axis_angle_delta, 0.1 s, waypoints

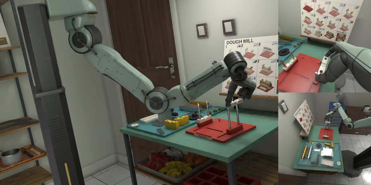R 655 -210 930, -10 44 -89, 98 22 0, 53, tips 19 7 149, 19 104 150, 8 54 76, -14 51 68. Base. Camera -165 -1314 1300, 31 93 -20, 92 -35 -16

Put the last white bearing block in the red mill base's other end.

position: -0.6 1.9 -0.8; rotation: 0.17 0.98 0.14 0.1; gripper: 3.8; thumb: 0.2 2.2 -0.1; index: 0.2 -2.2 -0.1; middle: 0.0 -0.1 0.1; ring: 0.0 -0.1 0.1
base: 0.1 0.0 0.0
